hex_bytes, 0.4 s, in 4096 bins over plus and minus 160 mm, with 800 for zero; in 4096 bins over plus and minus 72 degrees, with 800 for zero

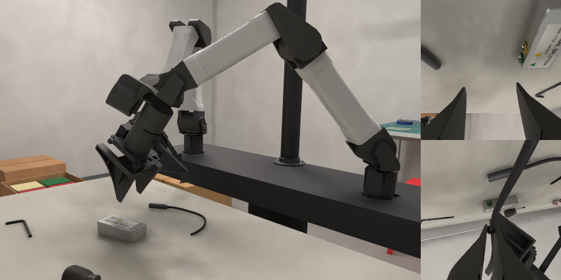R -144 215 852, -18 55 -81, 87 -31 -40, 9. L -163 240 756, -52 82 24, -43 -1 -90, 64. Camera 1100, 0 16 99, 100 -1 0

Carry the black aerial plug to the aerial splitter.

800800800800800800FFF989A1E73184080184F30E
